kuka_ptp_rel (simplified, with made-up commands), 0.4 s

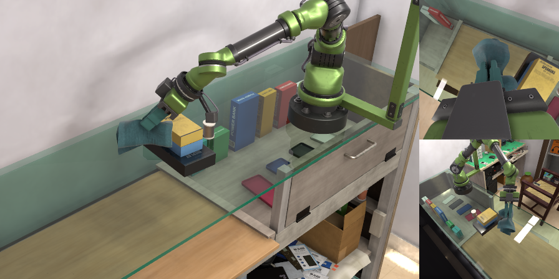R joints -35 44 -51 84 -11 45 44, 563 -96 167, 37 -53 -76, -83 -56 -1, 9. Camera 1499 947 1014, -63 -57 -54, -70 72 6

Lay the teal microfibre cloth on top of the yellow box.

PTP_REL {A1 -6.38, A2 1.07, A3 -7.72, A4 4.48, A5 -2.42, A6 9.34, A7 9.76}
GRIP(5.2)
